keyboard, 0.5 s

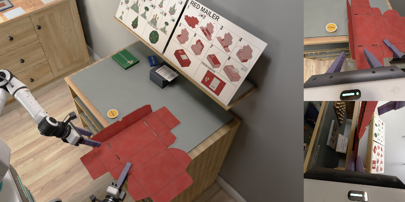R -114 1180 564, 38 0 93, 0 -100 0, 3. L -284 1122 673, 54 81 25, 62 -17 -77, 76. Base. Camera 1190, 0 78 63, 100 1 0

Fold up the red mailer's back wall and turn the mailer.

R> a1 r10 w2 k12 l9 x3 L> a11 r46 w16 i1 e13 l4 z14
